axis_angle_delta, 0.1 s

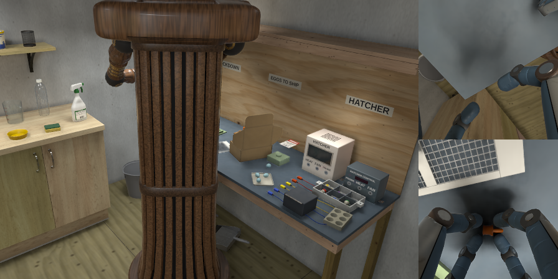R 577 -100 857, 0 0 -100, 60 80 0, 33, tips 0 -26 178, 25 -1 178, 0 26 178, -26 -1 178. L 729 90 1019, 0 -1 -100, -67 -74 1, 46, tips 0 32 163, 144 0 159, 0 -33 163, -146 0 157. Base. Camera -1605 -21 1858, 91 -7 -42, -6 -100 3

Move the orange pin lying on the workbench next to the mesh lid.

right position: 0.0 0.0 0.0; gripper: 3.6; thumb: 0.0 -0.2 0.1; index: 0.0 0.1 0.1; middle: 0.0 0.0 0.1; ring: 0.0 0.1 0.1
left position: 0.0 0.0 0.0; thumb: 0.0 0.0 0.0; index: 0.3 0.0 -0.3; middle: 0.0 0.0 0.0; ring: 0.0 0.0 0.1
base: 0.0 0.0 0.0
